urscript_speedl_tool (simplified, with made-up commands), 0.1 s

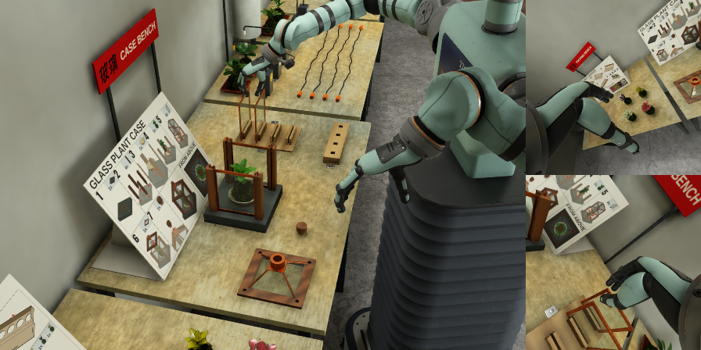R -52 819 1465, -7 100 -1, -100 -7 -7, 16, tips 13 25 105, 18 53 106, 3 54 105. L 154 555 655, 0 100 0, 100 0 8, 81, tips 13 10 103, 18 -89 104, 3 -89 105. Base. Camera 1007, -1 61 79, 100 2 0

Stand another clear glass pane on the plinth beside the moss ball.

right: speedl(in_tool([-0.119, -0.049, 0.011, -0.07, -0.06, 0.70]), a=5)
right: rq_move(203)
right: set_thumb([0.000, 0.000, 0.000])
right: set_index([0.000, 0.000, 0.000])
right: set_middle([0.000, 0.000, 0.000])
left: speedl(in_tool([0.000, 0.000, 0.000, 0.00, 0.00, 0.00]), a=5)
left: rq_move(0)
left: set_thumb([0.000, 0.000, 0.000])
left: set_index([0.000, 0.000, 0.000])
left: set_middle([0.000, 0.000, 0.000])
set_base([0.000, 0.000, 0.00])
